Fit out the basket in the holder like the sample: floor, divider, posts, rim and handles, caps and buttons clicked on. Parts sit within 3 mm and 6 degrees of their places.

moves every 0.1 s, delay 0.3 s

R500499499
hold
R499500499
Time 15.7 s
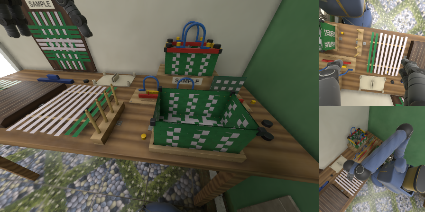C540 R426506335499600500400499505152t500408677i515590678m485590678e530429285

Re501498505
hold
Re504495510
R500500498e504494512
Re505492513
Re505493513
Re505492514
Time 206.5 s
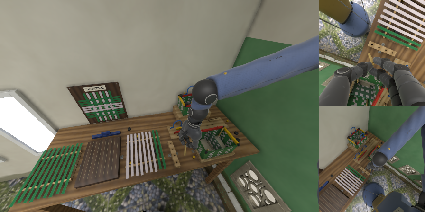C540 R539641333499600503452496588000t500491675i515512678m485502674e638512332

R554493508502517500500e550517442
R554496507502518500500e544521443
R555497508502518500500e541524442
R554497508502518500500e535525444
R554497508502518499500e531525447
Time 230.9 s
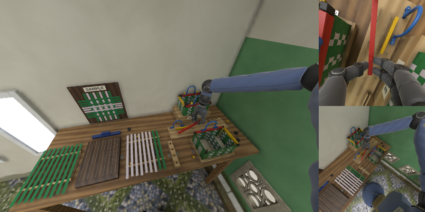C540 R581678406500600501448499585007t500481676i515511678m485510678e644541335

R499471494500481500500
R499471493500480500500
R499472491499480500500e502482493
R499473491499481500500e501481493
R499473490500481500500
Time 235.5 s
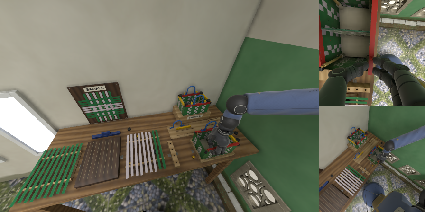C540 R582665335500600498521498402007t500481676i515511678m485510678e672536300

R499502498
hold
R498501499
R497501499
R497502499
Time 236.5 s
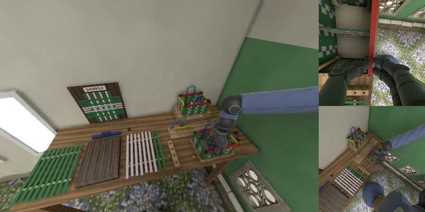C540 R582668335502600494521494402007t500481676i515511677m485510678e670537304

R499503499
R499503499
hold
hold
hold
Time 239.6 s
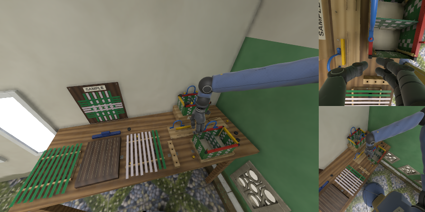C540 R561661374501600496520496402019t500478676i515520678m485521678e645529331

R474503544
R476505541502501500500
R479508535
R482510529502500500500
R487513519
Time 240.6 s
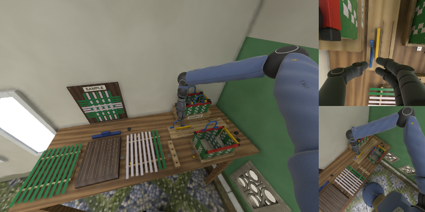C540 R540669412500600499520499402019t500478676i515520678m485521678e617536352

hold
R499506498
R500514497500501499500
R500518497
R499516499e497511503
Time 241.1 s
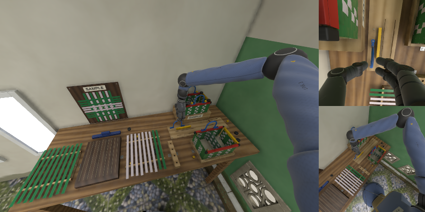C540 R540671413500600500520500402019t500478676i515520678m485521678e617537352

R499512499e498507502
R499508499
hold
hold
hold
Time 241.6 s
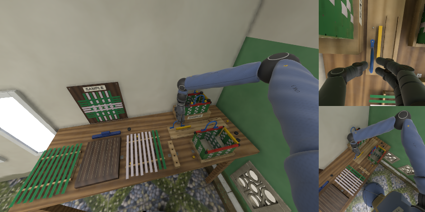C540 R541679412500600500519500402019t500478676i515520678m485521678e615542353

R499499499
Rt500503500i500496500m500496500
Rt500504500i500495500m500495500
Rm500495500
Rt500504500i500495500m500495500
Rt500504500i500495500m500495500
Ri500495500m500495500
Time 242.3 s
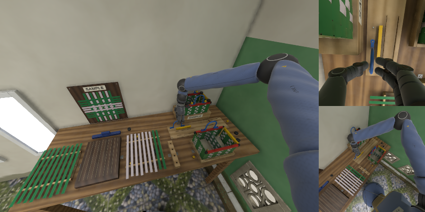C540 R541680412500600500519500402015t500480676i515518678m485518678e615543354

Rt500499500i500495500m500499500
Rt500504498i500497498m500496498
Rt500510496i500494497m500493497
Rt500515493i500491495m500490495
Rt500514494
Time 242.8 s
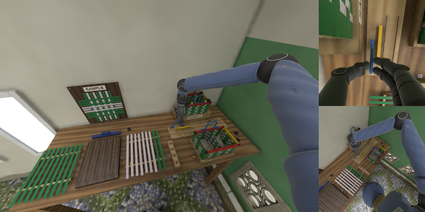C540 R541680412500600500519500402007t500483677i515512679m485513679e615543354

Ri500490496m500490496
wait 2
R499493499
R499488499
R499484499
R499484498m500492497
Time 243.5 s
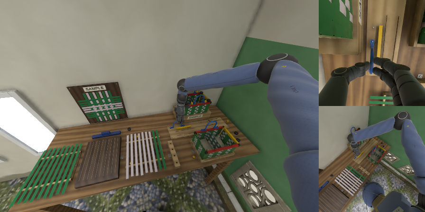C540 R541680412500600500519500402004t500485676i515512677m485512678e615543354

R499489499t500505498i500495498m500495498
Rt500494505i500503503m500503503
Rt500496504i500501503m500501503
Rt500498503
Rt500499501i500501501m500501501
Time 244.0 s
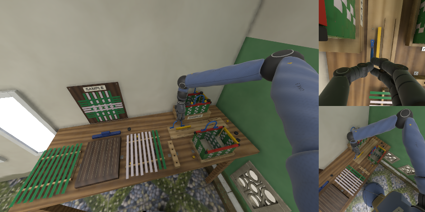C540 R540674412500600500519500402000t500493672i515505675m485505675e616539353

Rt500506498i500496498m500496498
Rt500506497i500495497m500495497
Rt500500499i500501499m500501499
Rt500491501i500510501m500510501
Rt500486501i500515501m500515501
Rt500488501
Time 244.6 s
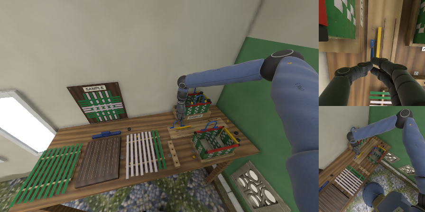C540 R540674412500600500519500402000t500492675i515506677m485506677e616539353

Rt500493501
hold
hold
hold
hold
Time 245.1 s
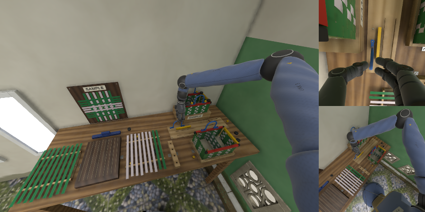C540 R540674412500600500519500402018t500479676i515519678m485519678e616539353

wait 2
R499501499
R499508499
R499513498
R499514498
R498510499
R498504499
hold
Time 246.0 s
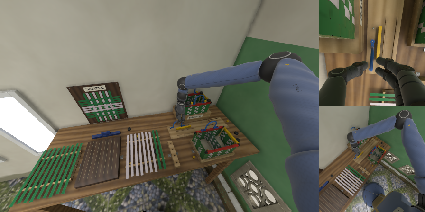C540 R541678412500600500519500402020t500478677i515520678m485520678e616541353

hold
hold
Rt500506500i500496500m500496500
R499499499
Rt500506500i500496500m500496500
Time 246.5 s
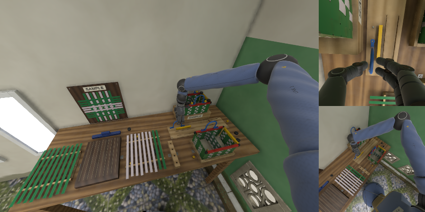C540 R540681412500600500519500402020t500478677i515520678m485520678e615543354

R499499499t500506500i500495500m500495500
Rt500506500
Rt500503500i500495500m500495500
Rt500504498i500498499m500498499
Rt500509495i500494497m500494497
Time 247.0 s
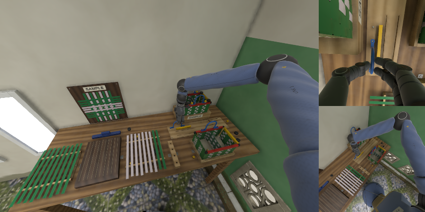C540 R540681412500600500519500402008t500485677i515516678m485516678e615543354

Rt500515492i500490495m500490495
R499499499
Rt500514494i500489496m500489496
Rt500513494
hold
hold
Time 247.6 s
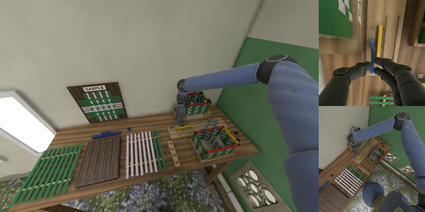C540 R540681412500600500519500402004t500488676i515514678m485515678e615543354

R499493499
R499488499
R499484499
R499484499
R499489499
R499495499
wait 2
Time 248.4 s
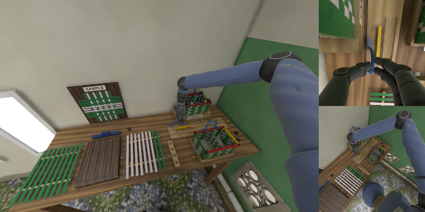C540 R540676412500600500519500402004t500488676i515515678m485515678e616540353

R500487499
R501474498499500500500
R502459497e504476494
R503452494498500500500
R506446491498500499500
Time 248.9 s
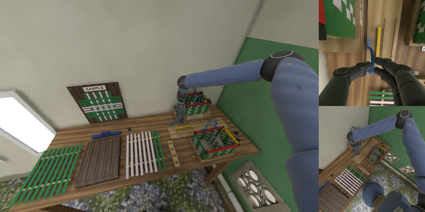C540 R540673412500600500519500402004t500488676i515515678m485515678e617539352

R509447488497500499500
R513449484e513472485
R518453480497500499500
R522457475497500499500
R524462471497500499500e525479476
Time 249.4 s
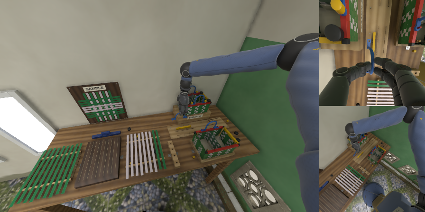C540 R543649409501600498519497402004t500488676i515515678m485515678e621525347

R528467467497500499500e522469472
R531473464496500499500t500512495i500488495m500488495e523471470
R533479462496500499500e524474468
R535484460496500499500e525477466
R536489459497500499500e528486466
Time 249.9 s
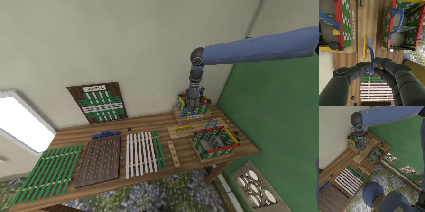C540 R555629395501600494519494402004t500488676i515515678m485515678e633510334

R536493458496500499500e532497467
R536497459e533506468
R536500459497500499500e533508466
R536503459497500499500e532511466
R535505458496500499500e532513465
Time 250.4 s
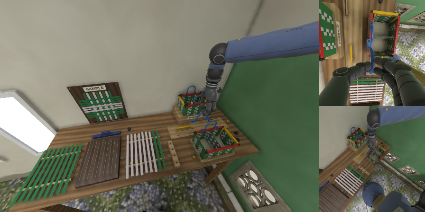C540 R574621375502599489519489402004t500488676i515515678m485515678e648500316

R535509459e531516465
R534513461497500499500
R530520465497500499500
R524526471497500499500
R515529481
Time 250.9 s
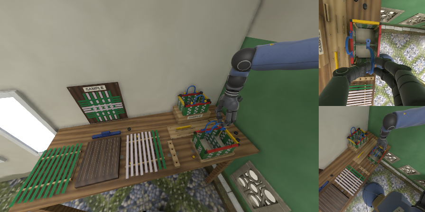C540 R592624354503599485519485403004t500488676i515515678m485515678e665506297

R508528489e505514498
R503523494499500499500e502510503
R500516497
R499508498
Rt500511496
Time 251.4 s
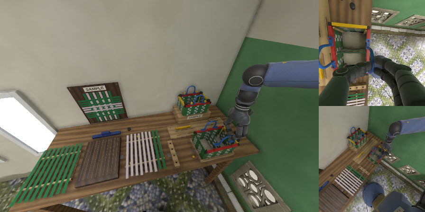C540 R603638342503598482519481404004t500488676i515515678m485515678e673516288

hold
hold
hold
hold
hold
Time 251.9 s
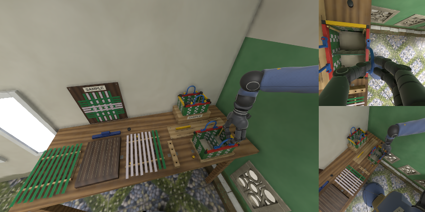C540 R604643341504598481519481404004t500488676i515514678m485514678e673518289

R498498500
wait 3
R499499498
R500499497500499500500
R500500497
R499500498500499500500
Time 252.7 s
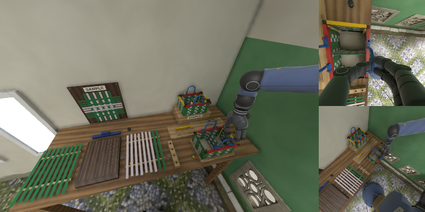C540 R604643341504598481519481404004t500488676i515514678m485514678e673518290

R499500498
R499500499
R499501499
hold
R499501499
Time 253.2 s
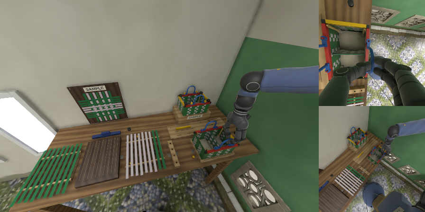C540 R604644340504598481520480404004t500488676i515514678m485514678e674518289

R499502499
R499503498
R498503498
R498504499
R499504499
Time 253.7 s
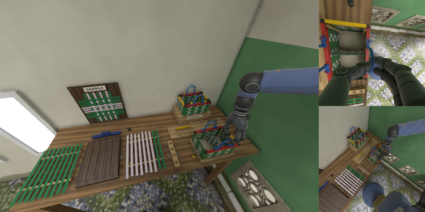C540 R604645341504598481520481404004t500488676i515514678m485514678e674519290

R499503499
R499503499
R499502499
hold
hold
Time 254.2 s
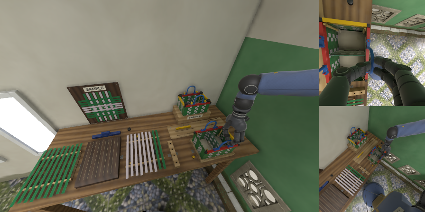C540 R604648340504598481520480404004t500488676i515514678m485514678e674520290

hold
hold
hold
R499499498
hold
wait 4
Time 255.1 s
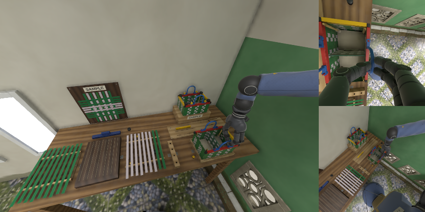C540 R604648340504598481520481404004t500488676i515514678m485514678e674521291

hold
hold
hold
Rt500507497i500492497m500492497
Rt500502499i500498499m500498499
Rt500499500i500501500m500501500
Rt500498500i500503500m500503500
Rt500496500i500503500m500503500
Rt500493500i500505500m500505500
R499498499t500484500i500513500m500513500
Rt500483500i500514500m500514500
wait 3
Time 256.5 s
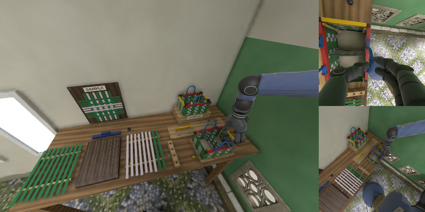C540 R604648340504598481520480404025t500476676i515524678m485524678e674521290

hold
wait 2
R498495500
R498486502
R495479506
R487482513
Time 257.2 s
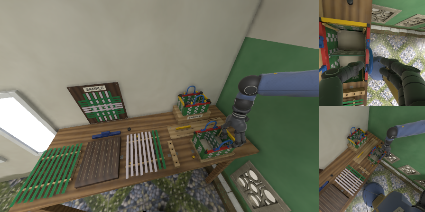C540 R604648340504598481520480404043t500466676i515532678m485532678e674521291

R479491521501500500500
R471503529e477493535
R466512534502500500500e473497541
R464518535e472503543
R464520534502500501500e473508540
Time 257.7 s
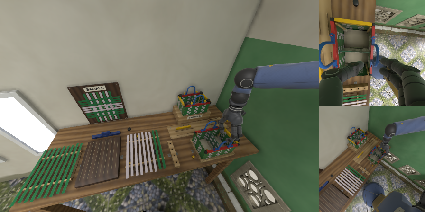C540 R597642350504598482520481404043t500466676i515532678m485532678e667516300

R464520533503500501500e472509538
R464519534e471509537
R464519534503500501500e469511536
R464520534503500501500
R464520534503500501500
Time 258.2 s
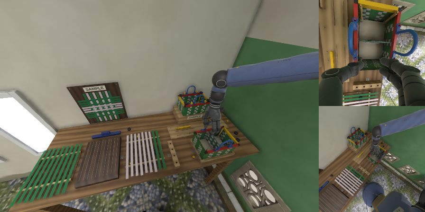C540 R579653368504599484520484403043t500466676i515532678m485532678e650518322

R465520534503500501500
R464520534
R464521534503500501500e465516529
R465523533
R468526531503500500500
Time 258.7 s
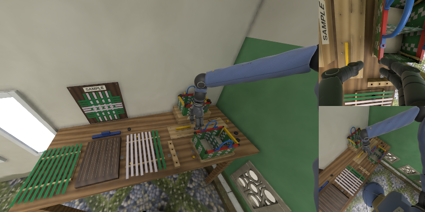C540 R561664386503599487520486403043t500466676i515532678m485532678e633525340

R473530526503500500500
R478532520
R485531512503500501500
R491527507
R497522502e494517505
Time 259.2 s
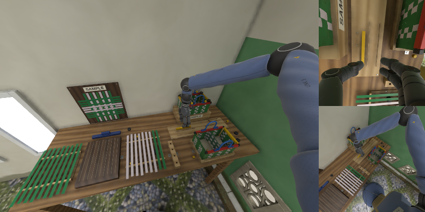C540 R547677401503599489520489403043t500466676i515532678m485532678e618533351

R498514500e496509503
R499506498
R499501499
hold
hold
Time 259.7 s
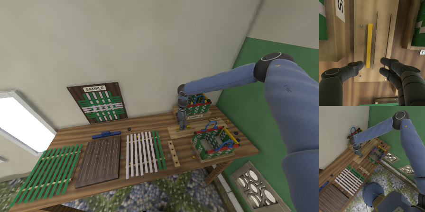C540 R544690404502600491520491403043t500466676i515532678m485532678e612542355

R499506498
R498514497501501500500
R498517497
R499515498500501500500
R500512498
R500509498
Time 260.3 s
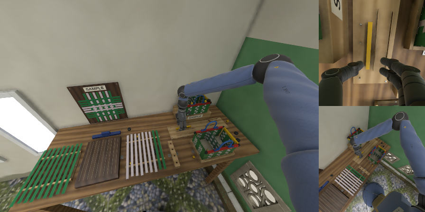C540 R544693404502600492520492402043t500466676i515532678m485532678e612544356

R499504499
hold
hold
hold
Rt500505500i500495500m500496500
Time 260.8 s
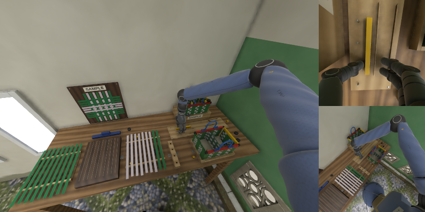C540 R544699403502600491519491402043t500466676i515532678m485532678e611549356

hold
Rm500496500
Rt500504500i500495500m500496500
Rt500504500i500496500m500496500
Rt500504500i500496500m500496500
Rt500504500i500496500m500496500
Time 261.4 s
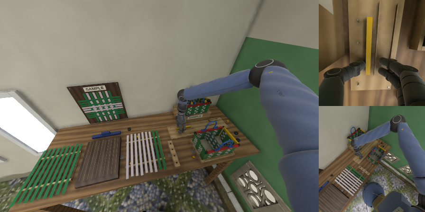C540 R544699403502600492519491402034t500471676i515528678m485528678e611549356

Rt500504500i500496500m500496500
Rt500504500i500496500m500496500
Rt500504500i500496500m500496500
Rt500504500i500496500m500496500
Rt500504500i500496500m500496500
